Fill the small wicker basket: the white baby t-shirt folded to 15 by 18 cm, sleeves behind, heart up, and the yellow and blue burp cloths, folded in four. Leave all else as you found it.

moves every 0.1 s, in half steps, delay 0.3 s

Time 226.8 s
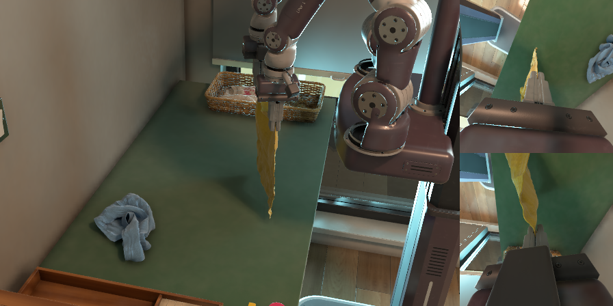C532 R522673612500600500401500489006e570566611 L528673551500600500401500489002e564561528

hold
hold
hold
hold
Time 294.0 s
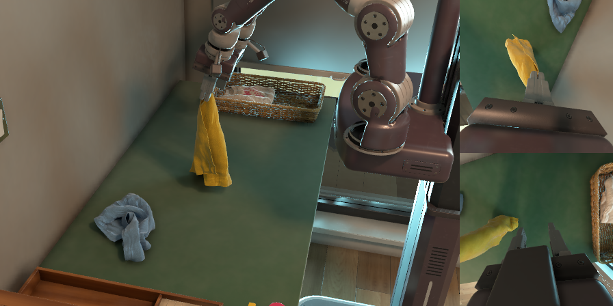C532 R496688641473596508525499597047e557580623 L485668580477596515406474520001e547573540

R501510498510482507500
Re515516496 Le497498500
hold
R503498500500500500500
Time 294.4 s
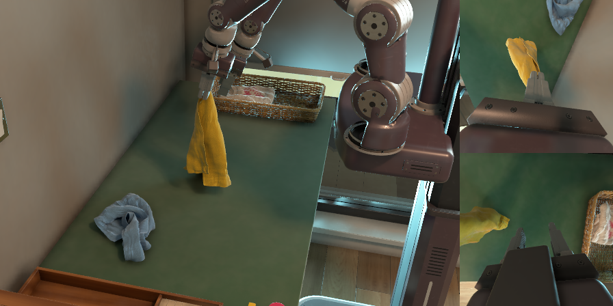C532 R496692641465593511501489599050e556582623 L485666579479597514405476521001e546573539

hold
hold
hold
R504502498506490502500 L501496496
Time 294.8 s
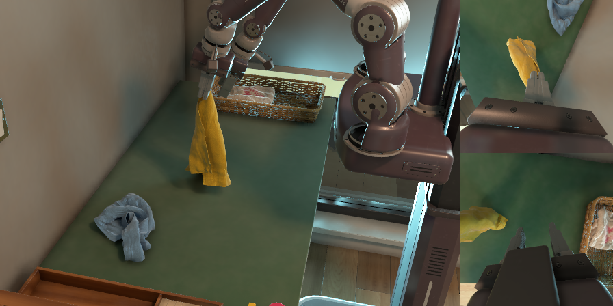C532 R496693641463592511498487599050e558584622 L484666579479597514405477521001e546572539

R504508498513478507500 L499494494498502499500
R502512494516470509500 L500492493
R501512491517468510500 L499492494498500499500
R501510488520468510500 L499492494
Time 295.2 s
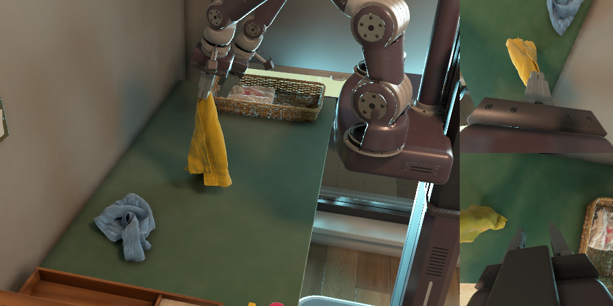C532 R496693641463592512496486599050e558584622 L484666579479597514405477521001e546572539

R502508484522470511500 L501494496498500499500
R503506482517474510500 L504494495
R505508486513480507500 L502496497
R502506487509482504500 L498498496
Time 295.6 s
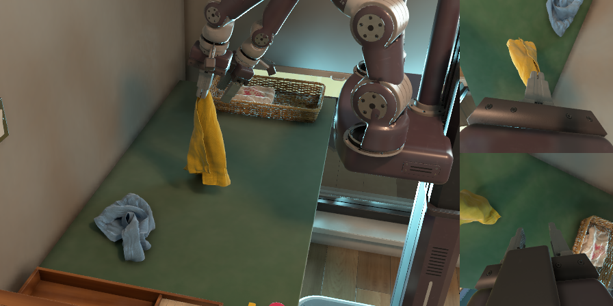C532 R496696639453587513475472593050e564590620 L484665577480597512405478522001e546572539

R502506487511482505500e502502497 L498498496
R505504484516478509500e494494498 L501494496498500499500e502496501
R507502480521476512500e488490496 L501492496e500502500
R508502471521472515500e486492495 L500492493e500504497
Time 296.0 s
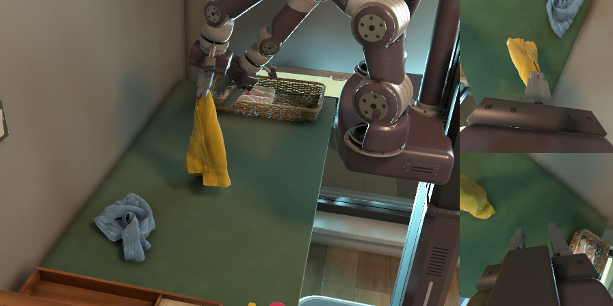C532 R496697637446583514461461584050e573598617 L484664577481597512405478522001e545572539

R508500469521472515500e486496495 L499492492e500504497
R507500470515474513500e487496498 L499494494498500499500e500502497
R504500474503476510500 L501496496e497500500
R504500474486478502500
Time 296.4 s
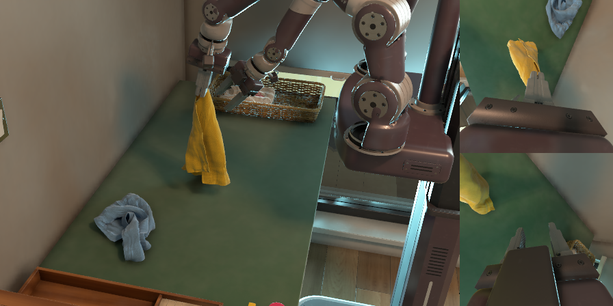C532 R497698632437576514452447570050e571596616 L483663576481598511405479522001e545572539

R507500473474480496500 L501496498
R509500474468482494500
R509498474466482493500
R509498474464482491500 L501498498
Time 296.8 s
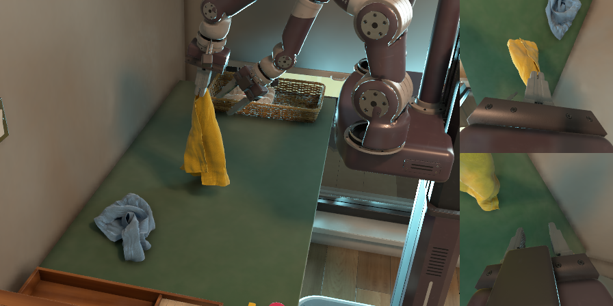C532 R498698626430571504444442559050e569595617 L483662575482598511405480522001e545572538

R508498476466482493500 L502498497
R508496479466482493500 L502496497
R510494480466482493500
R509494481466482493500
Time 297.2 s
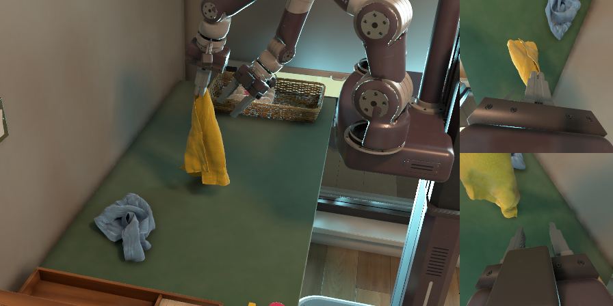C532 R499698621435572477433460563050e562592625 L482662575482598511405480522001e545572538

R507494483466482493500
R506492485468482494500
R507492487468482494500
R506492492475486494500 L502498497
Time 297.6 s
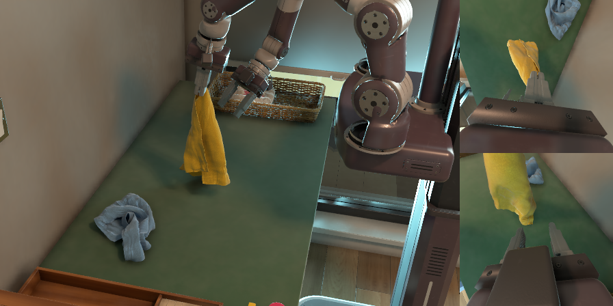C532 R500698617444567451423480561050e556594633 L483662575481598511405479522001e545572538

R506492495481490496500
hold
hold
Re490500507
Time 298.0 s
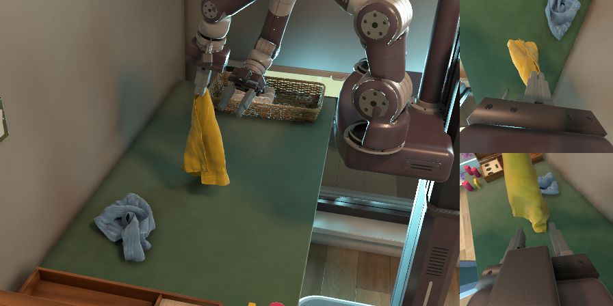C532 R501696614454556431416497554050e551600641 L482662575481598511405480522001e546572538

R501498498500500500500
hold
hold
hold
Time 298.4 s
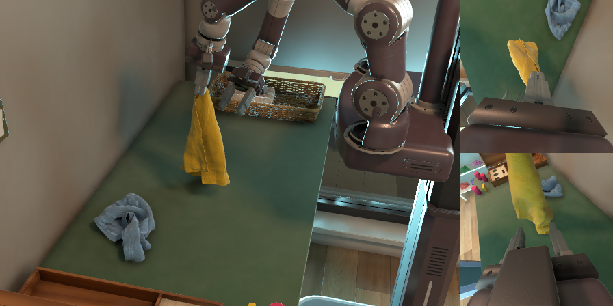C532 R502696614456553428415500552050e550601642 L483662575482598510405480522001e546572538

R502498497
hold
hold
hold
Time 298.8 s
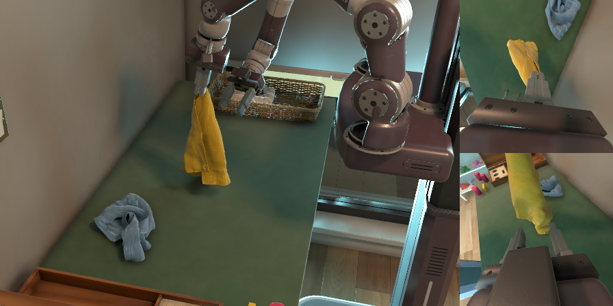C532 R502696614456553428415500552050e550601642 L482662575482598510405480522001e546572538

L500496500500508503500
L496494502500516510500
L495492504501522516500
L495488504501528518500
L495486504502530521500
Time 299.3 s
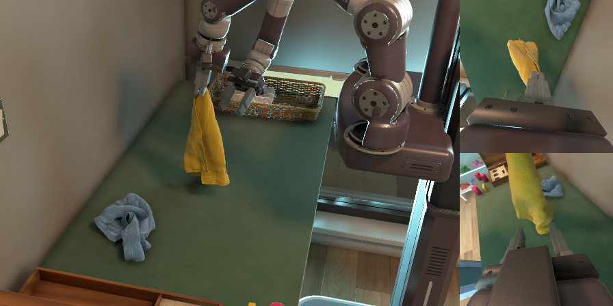C532 R502696614456553428415500552050e550601642 L482661575481598511405479524001e546572538

L494488505501530523500
L494490505499530522500
L494488505499530522500
L494488505498528523500
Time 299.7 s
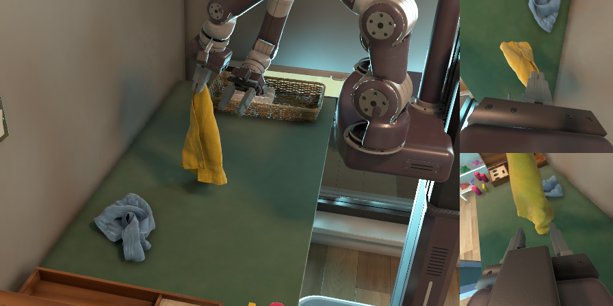C532 R502696614456553428415500552050e550601642 L481660576471594516415467541001e549570536

L495488506497528525500
L495486506497528525500
L495486506495528524500
L495488504494526525500
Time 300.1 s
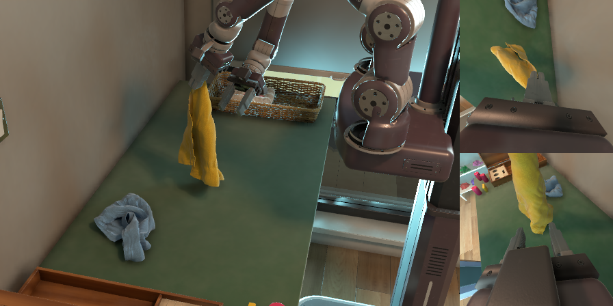C532 R502696614456553428415500552050e550601642 L479658578460589523433455559001e552569534

L494488505494526525500
L495488506494526525500
L494486505493524527500
L496488505493524527500
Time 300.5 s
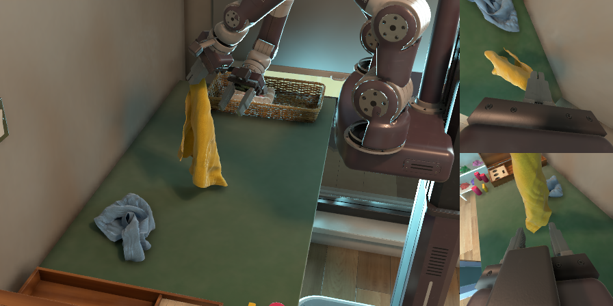C532 R502696614456553428415500552050e550601642 L477655579450581529456447572001e555569533

L496486505491524526500
L495486506490522527500
L494488505489522529500
L496486505488520531500
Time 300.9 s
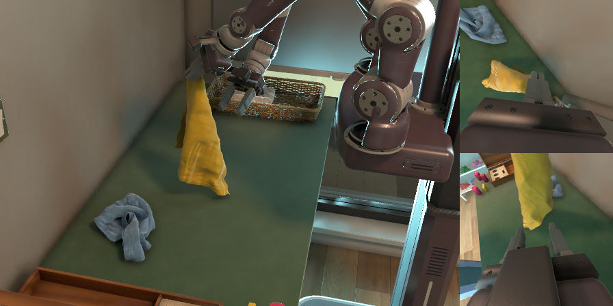C532 R502696614456553428415500552050e550601642 L476653581441573535481445581001e557569532

L496486505489520529500
L496486505489520529500
L496486505488518531500
L496486505488516531500
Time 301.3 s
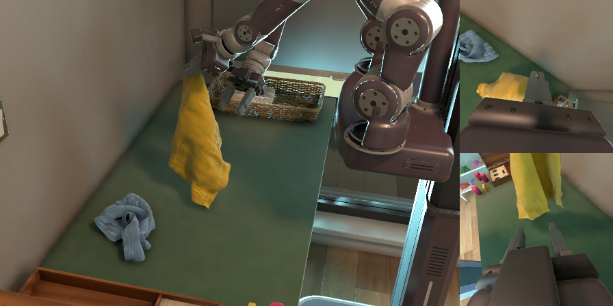C532 R502696614456553428415500552050e550601642 L474651582433563540505450587001e559571531

L496486505487516528500
L498488503488514523500
L499492502493510517500
L500494500497504510500
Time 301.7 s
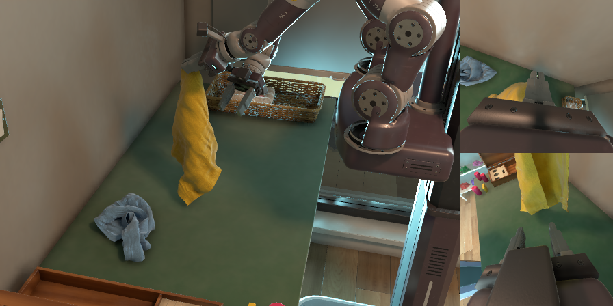C532 R502696614456553428415500552050e550601642 L473648583427552544525460588001e560573530

hold
hold
hold
hold
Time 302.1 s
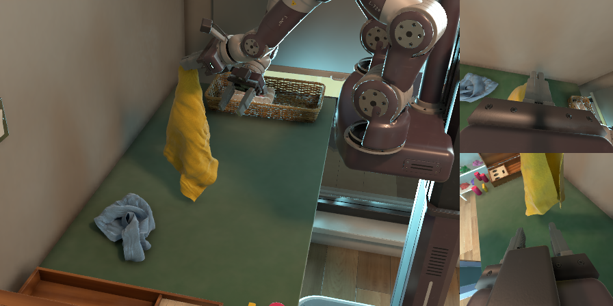C532 R502696614456553428415500552050e550601642 L472646584423544547538472588001e560574530

hold
hold
hold
hold
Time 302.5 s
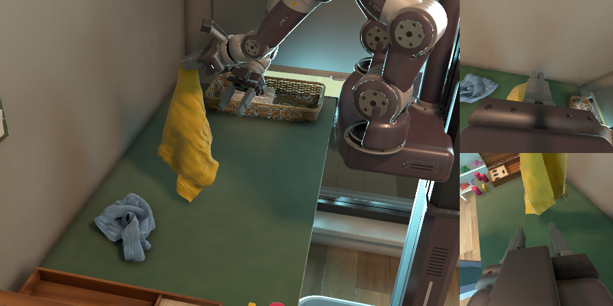C532 R502696614456553428415500552050e550601642 L472646584423543547538472588001e560574530

hold
hold
hold
hold
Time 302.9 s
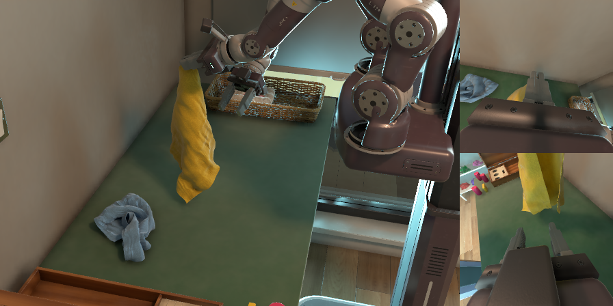C532 R502696614456553428415500552050e550601642 L472646584423543547538472588001e560574530

hold
hold
hold
hold
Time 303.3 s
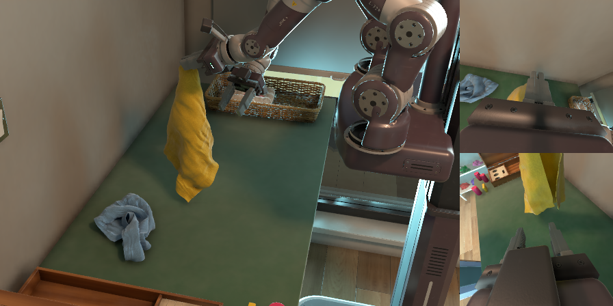C532 R502696614456553428415500552050e550601642 L472646584423543547538472588001e560574530

hold
hold
hold
hold
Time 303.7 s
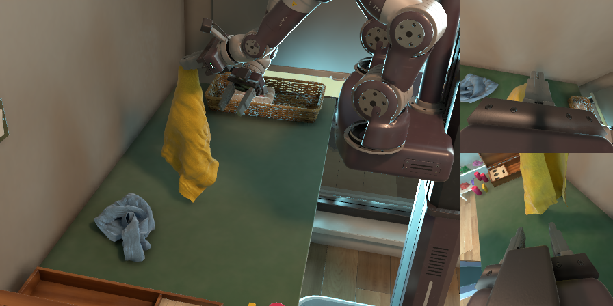C532 R502696614456553428415500552050e550601642 L472646584423544547538472588001e560574530

hold
hold
hold
hold
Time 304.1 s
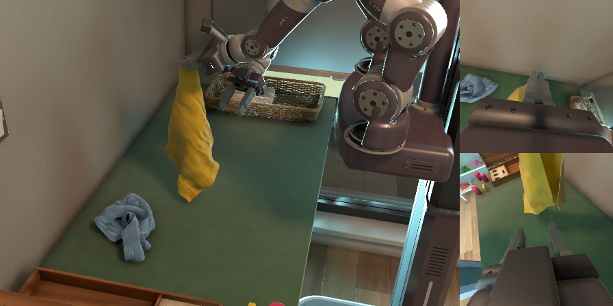C532 R502696614456553428415500552050e550601642 L472646584423544547538472588001e560574530

hold
hold
hold
hold
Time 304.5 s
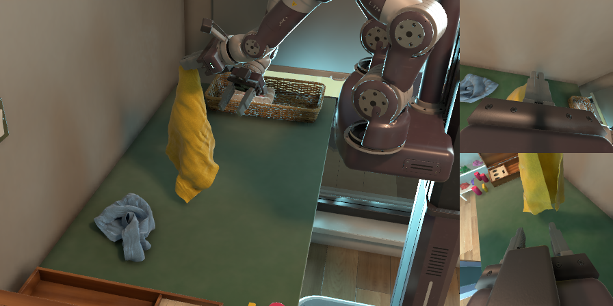C532 R502696614456553428415500552050e550601642 L472646584423544547538472588001e560574530

hold
hold
hold
hold
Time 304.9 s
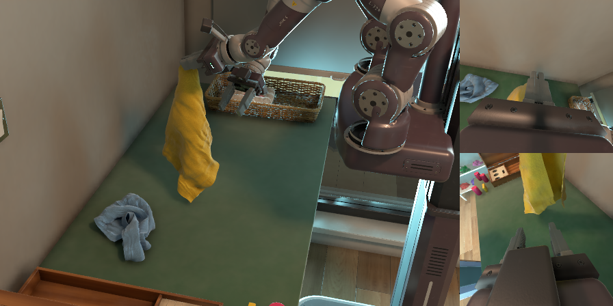C532 R502696614456553428415500552050e550601642 L472646584423544547538472588001e560574530

hold
hold
hold
hold
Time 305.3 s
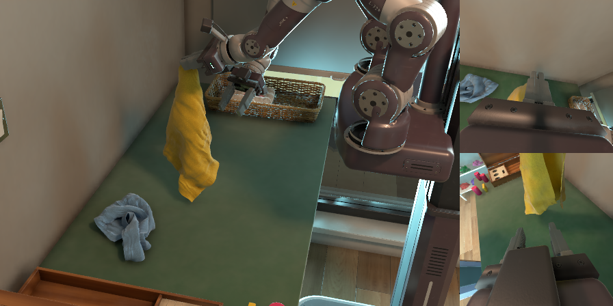C532 R502696614456553428415500552050e550601642 L472646584423544547538472588001e560574530

hold
hold
hold
hold
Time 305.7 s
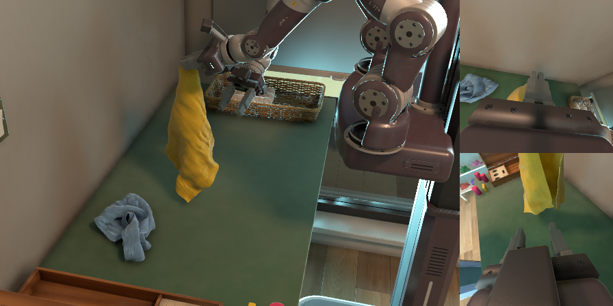C532 R502696614456553428415500552050e550601642 L472646584423544547538472588001e560574530

hold
hold
hold
hold
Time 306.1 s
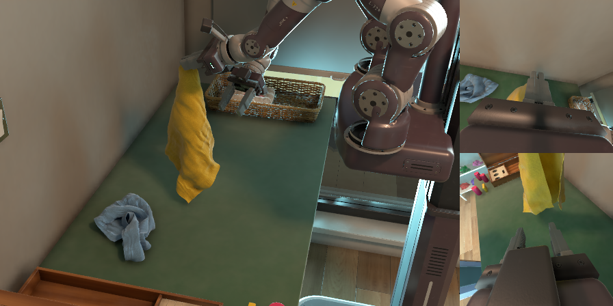C532 R502696614456553428415500552050e550601642 L472646584423544547538472588001e560574530

hold
hold
hold
hold
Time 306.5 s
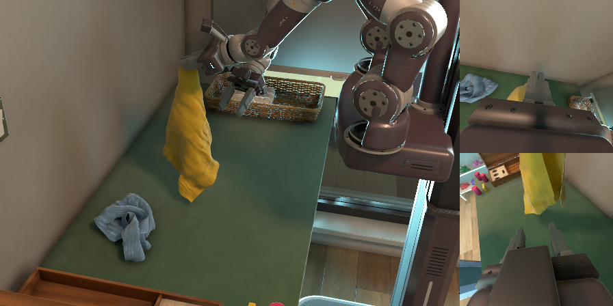C532 R502696614456553428415500552050e550601642 L472646584423544547538472588001e560574530

hold
hold
hold
hold
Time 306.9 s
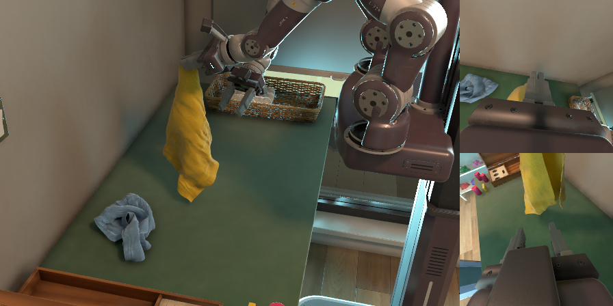C532 R502696614456553428415500552050e550601642 L472646584423544547538472588001e560574530

hold
hold
hold
R503500500 L503498502500508500500
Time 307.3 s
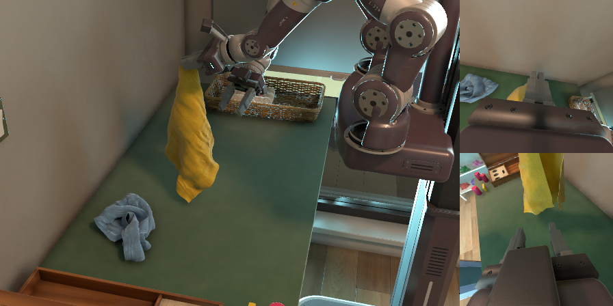C532 R502696614456553428415500552050e550601642 L472646584423544547538472588001e560574530

R504500498499500502500 L506498505500516500500
R507500497 L510498507500520500500
R508500499 L511498508500524500500
R510500500499500502500 L511498508500526500500
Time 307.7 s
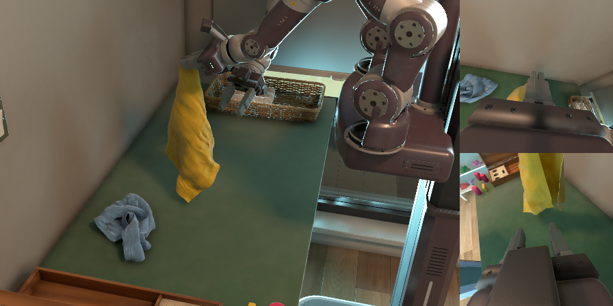C532 R502696614456553428415500552050e550601642 L472646584424544548539472587001e559574530

R510502500 L514500508500528500500
R508502499 L513500509500528500500
R508502499497500500500 L513498509500528500500
R508500499 L514498508500526500500
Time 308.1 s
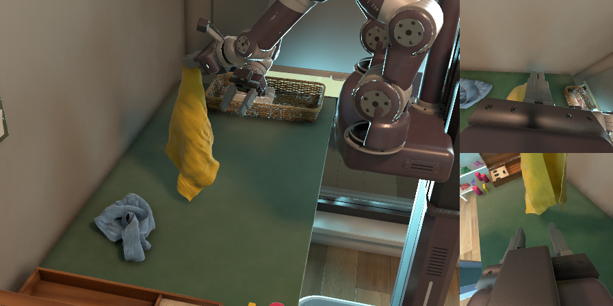C532 R503696614455552427415500552050e550602643 L474646586433544560553472580001e557573529

R508500499499500502497 L514498508500526500500
R508500499 L513498507500528500500
R508502499 L514498505500528500500
R508502499499500502500 L514500505500526500500
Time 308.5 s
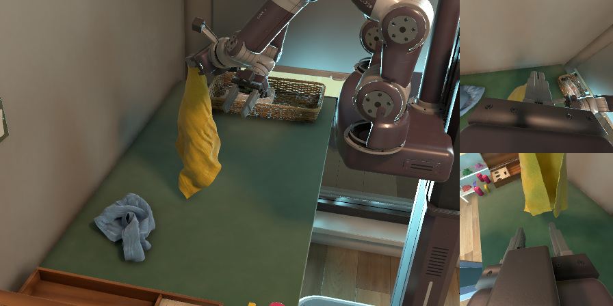C532 R505697614455551426415500552050e551603644 L476646588446544572568473568001e553572529

R508502499 L513498507502526501500
R510500500497500500500 L513498507503526500500
R510500500 L515498506501526498500
R508500499 L514496505500526500500
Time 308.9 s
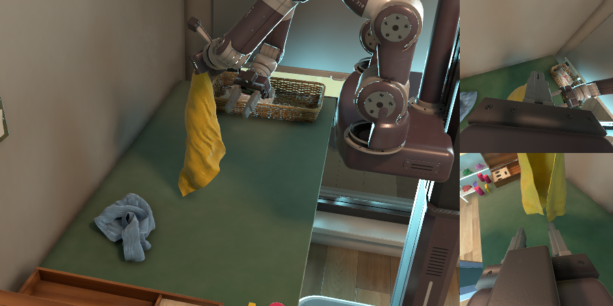C532 R506698614455550426415500552047e551603645 L478646590461544581580473554001e548572528

R508502499499500502500 L514498505500528500500
R508502499 L514498505500528500500
R508500499 L515500503500526500500
R508500499499500502500 L513500502500526500500
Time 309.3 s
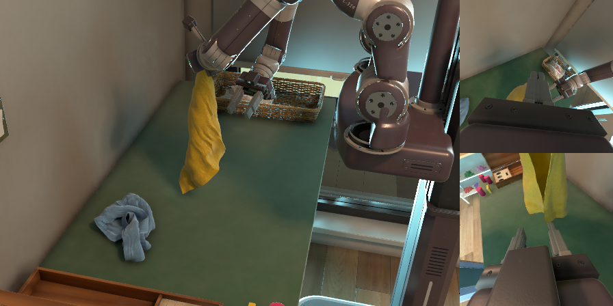C532 R508698614454549426415500552047e552604645 L481646591477544587589472537001e542573528

R508500499 L513498502502526501500
R507500500 L510496503502520501500
R506500499 L509498501500514500500
L507498500501508498500
